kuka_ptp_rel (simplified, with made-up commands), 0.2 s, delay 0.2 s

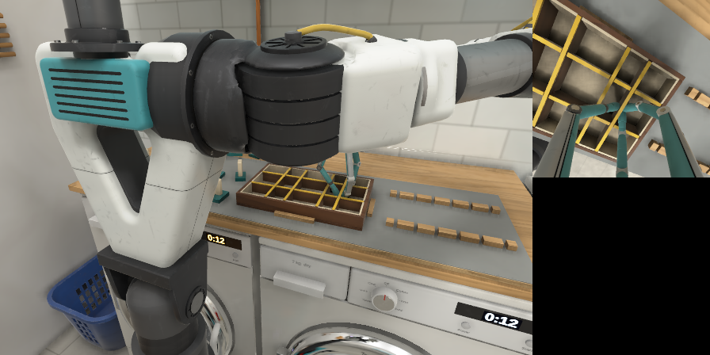R joints 102 53 -105 111 -91 83 -32, 457 -200 39, 2 -6 -100, 0 -100 6, 0, tips 0 -9 198, 4 4 197, -3 4 197. Torso joints 341. Base. Camera -271 -309 427, 83 36 -43, 40 -92 -2

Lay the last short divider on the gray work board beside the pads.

GRIP(0.0)
SET_thumb({thumb_x 0.0, thumb_y -19.4, thumb_z 7.9})
SET_index({index_x 19.9, index_y 12.6, index_z 11.0})
SET_middle({middle_x -20.5, middle_y 13.1, middle_z 11.5})
